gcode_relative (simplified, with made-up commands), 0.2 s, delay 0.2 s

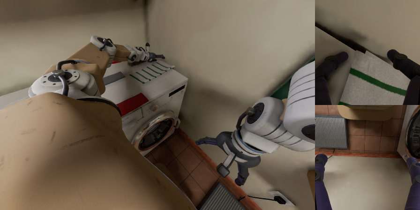R 283 14 46, 0 0 -100, 0 100 0, 126, tips 0 -74 146, 0 74 147. L 587 701 29, 88 14 -45, 36 -82 45, 64, tips 0 41 146, 0 -40 146. Camera 77 65 427, 40 51 -76, 79 -61 0

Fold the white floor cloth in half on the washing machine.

T2 G91 G1 X-4.1 Y4.7 Z21.8 A3.3 B2.7 C-0.8 S64.9
T2 M100 (index) 0.0 4.1 0.0
